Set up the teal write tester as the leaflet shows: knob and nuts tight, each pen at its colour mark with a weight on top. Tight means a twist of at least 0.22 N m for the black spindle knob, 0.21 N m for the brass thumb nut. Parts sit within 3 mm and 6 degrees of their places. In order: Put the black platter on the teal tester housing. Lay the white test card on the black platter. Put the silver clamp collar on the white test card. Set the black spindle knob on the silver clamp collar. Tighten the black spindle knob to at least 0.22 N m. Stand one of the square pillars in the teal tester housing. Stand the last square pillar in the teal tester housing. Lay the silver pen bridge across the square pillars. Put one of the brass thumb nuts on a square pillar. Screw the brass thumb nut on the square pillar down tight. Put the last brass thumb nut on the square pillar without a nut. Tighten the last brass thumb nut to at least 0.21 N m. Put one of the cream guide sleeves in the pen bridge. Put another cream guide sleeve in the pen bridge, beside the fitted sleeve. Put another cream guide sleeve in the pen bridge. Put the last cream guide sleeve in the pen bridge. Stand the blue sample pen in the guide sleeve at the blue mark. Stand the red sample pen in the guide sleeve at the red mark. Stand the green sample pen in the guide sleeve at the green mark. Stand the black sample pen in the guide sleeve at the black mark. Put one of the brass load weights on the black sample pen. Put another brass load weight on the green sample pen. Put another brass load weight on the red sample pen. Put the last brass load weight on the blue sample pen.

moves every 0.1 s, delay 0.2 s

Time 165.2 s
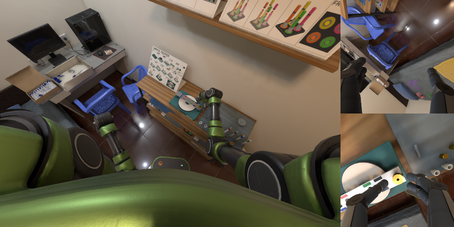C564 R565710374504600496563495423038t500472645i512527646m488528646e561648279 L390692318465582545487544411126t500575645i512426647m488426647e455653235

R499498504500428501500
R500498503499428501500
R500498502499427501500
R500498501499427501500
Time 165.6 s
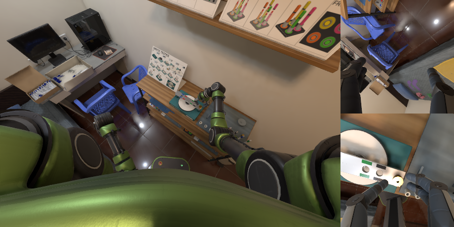C564 R565710376505600501600495505038t500472645i512527646m488528646e564640292 L390692318465582545487544411126t500575645i512426647m488426647e455653235

R499499501499427501500
R500498500499428500500
R500498499499428500500
R500498498499428500500
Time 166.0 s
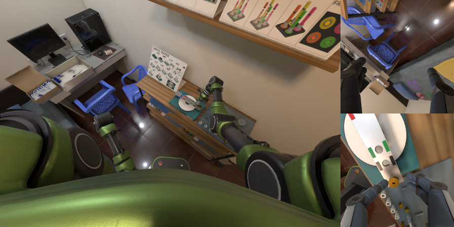C564 R566710377503600504570495571038t500472645i512527646m488528646e564630305 L390692318465582545487544411126t500575645i512426647m488426647e455653235

R500499497499428499500
R501499497499427499500
R501499496500427499500
R501499496500427499500
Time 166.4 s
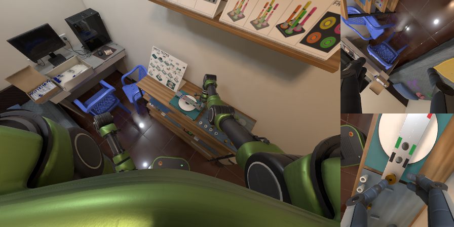C564 R566710377499600505495495600038t500472645i512527646m488528646e559627309 L390692318465582545487544411126t500575645i512426647m488426647e455653234

R501499495500428498500
R501499495500427498500
R501499495501427498500
R500499495501427499500
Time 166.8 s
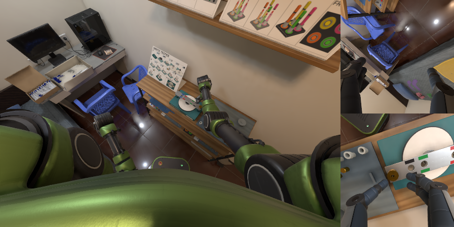C564 R566710376496600503423495563038t500472645i512527646m488528646e555636299 L391692318465582545487544411126t500575645i512426647m488426647e455653234

R500499495501428499500
R500500495501428499500
R501503496501433499500
R501506497502441499500t500503500i500497500m500496500
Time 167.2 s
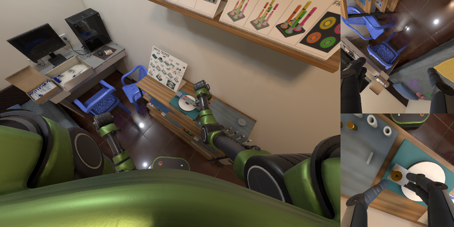C564 R566710375495600499401495484038t500472645i512527646m488528646e554645285 L391692318465582545487544411126t500575645i512426647m488426647e455653235

R501510498502458500500t500506498i500496499m500496499
R500513498502474500500t500503500i500498500m500497500
R500510498501487500500t500504500i500496500m500496500
R500506498501495500500t500503501i500497501
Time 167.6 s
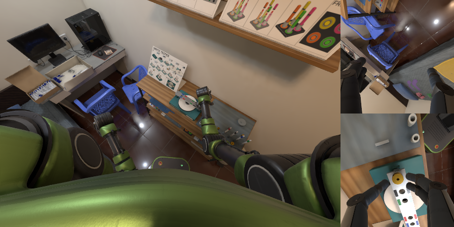C564 R566712374497600497430496429032t500475645i512525646m488525646e555649277 L390692318465582545487544411126t500575645i512426647m488426647e455653235

Rt500504501i500496501m500496501
R500500499500501500500t500504500i500496500m500496500
Rt500504500i500495500m500495500
Rt500505498i500496499m500496499
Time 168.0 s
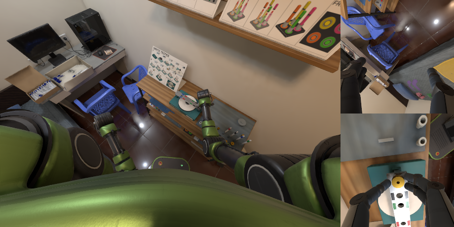C564 R566714374498600497435496424025t500479646i512522647m488521647e555649276 L391692318465582545487544411126t500575645i512426647m488426647e455653235

Rt500511496i500491497m500492497
Rt500514494i500489496m500490496
R501499499500508500500t500512496i500491497m500492497
R501498499500522500500m500492497
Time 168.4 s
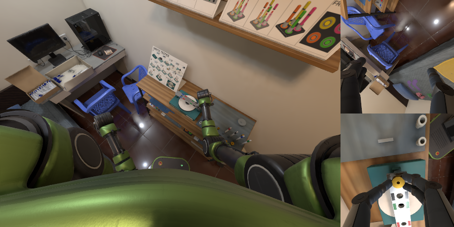C564 R566715374498600497434496425018t500483645i512518646m488518646e555649276 L390692318465582545487544411126t500575645i512426647m488426647e455653235

R501498499500540500500t500511496i500491497m500491497
R501498498500557500500
R502498498500569500500
R501498498500574499500
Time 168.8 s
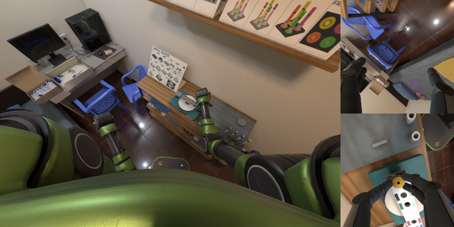C564 R566715373495600498407495463018t500483645i512518646m488517646e554647281 L390692318465582545487544411126t500575645i512426647m488426647e455653235

R501498497500576499500
R500498497499577499500t500510497i500492498m500492498
R500498497499577499500
R500498497499577500500
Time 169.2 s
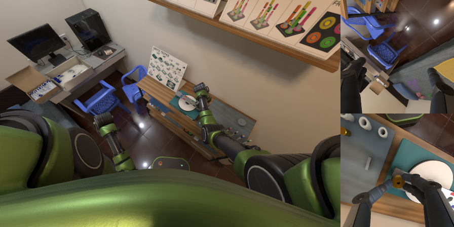C564 R566715373496600503412495548018t500483645i512518646m488517646e554640294 L391692318465582545487544411126t500575645i512426647m488426647e455653235

R499498497499577500500m500493498
R499498498499577501500t500509497i500493498
R499498498499577501500t500508497i500494498m500494498
R498498498499577501500t500507497m500495498
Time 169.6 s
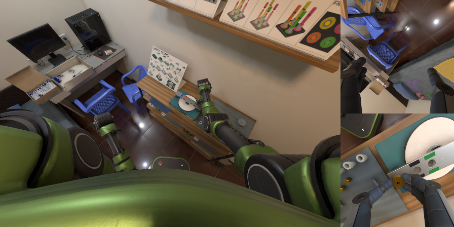C564 R566715373500600505471495596018t500483645i512518646m488518646e558632304 L391692318465582545487544411126t500575645i512426647m488426647e455653235

R498498499499578502500t500506498i500495498
R498498499500578502500
R498498500500578502500t500507498
R498498500500577502500t500508497i500494498m500494498
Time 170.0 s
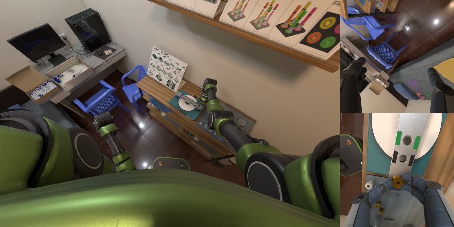C564 R565715373504600504556495583018t500482645i512518646m488518646e563632303 L390692318465582545487544411126t500575645i512426647m488426647e455653234

R499499501501577502500
R499499501501578501500
R500498501502578501500
R500498501502578501500i500493498
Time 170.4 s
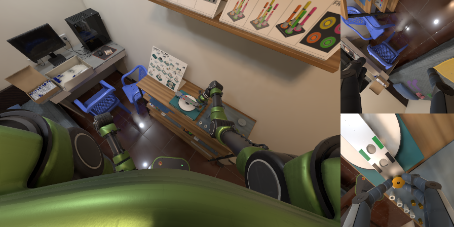C564 R565715373505600499599495509018t500483645i512518646m488518646e564640292 L390692318465582545487544411126t500575645i512426647m488426647e455653235

R500499501502577501500t500509497
R501499501502577500500m500493498
R501499500503572500500
R501499500503563500500
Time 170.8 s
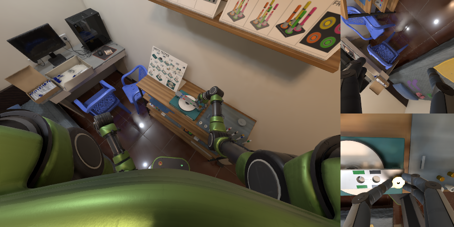C564 R565715374503600495569494428018t500483645i512518646m488518646e561647279 L390692318465582545487544411126t500575645i512426647m488426647e455653235

R501499500503546500500t500504499i500497499m500497499
R501499500502528500500t500501500i500500501m500501500
Rt500498500i500502500m500502500
Rt500497500i500503500m500503500
